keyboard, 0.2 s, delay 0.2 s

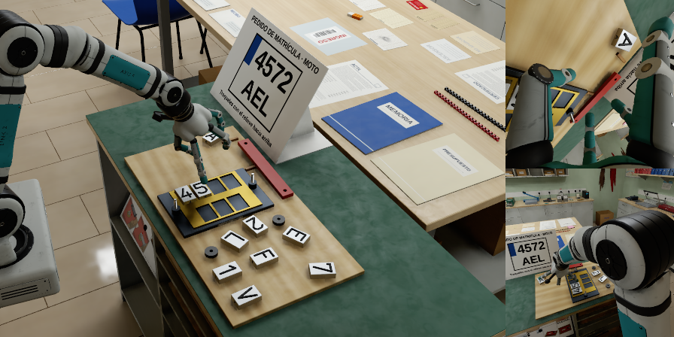R -101 1035 1421, 37 87 34, 89 -44 14, 78, tips 0 -48 146, 109 -35 133, 28 38 146, -27 38 146, -113 -37 129. Base. Camera 1990, 1 62 79, 100 -1 0

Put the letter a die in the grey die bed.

> d3 f1 w22 i7 e17 j8
